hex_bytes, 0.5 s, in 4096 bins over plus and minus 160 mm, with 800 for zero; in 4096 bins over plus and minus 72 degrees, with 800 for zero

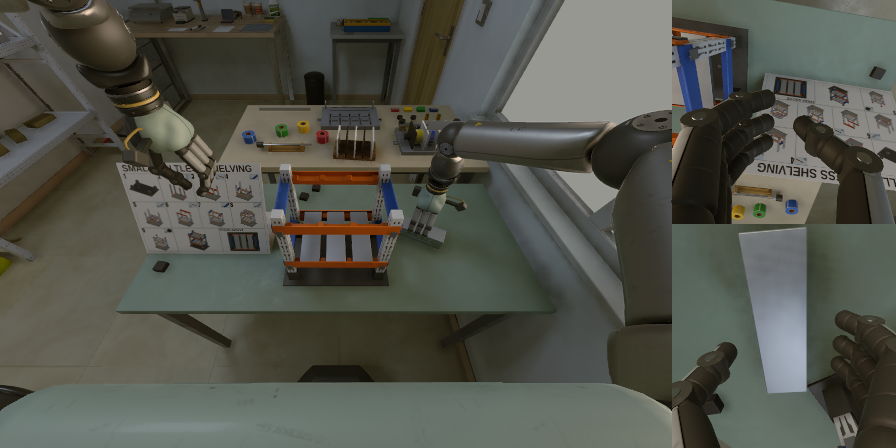R 289 599 485, 1 100 -1, -45 0 -89, 85, tips 0 -52 144, 23 51 146, 0 51 146, -23 51 147. L -282 305 345, 2 100 1, -100 2 -6, 16, tips 0 18 145, 23 -17 146, 0 -16 146, -23 -16 147. Base. Head 0 52. Camera 1418, 0 79 62, 100 0 0

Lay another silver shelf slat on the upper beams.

8027F181180080080051B80080080080080080080080080080080080080F8BA7AE7E98027FFDF4800800800800800800800800800800800800800800800800800
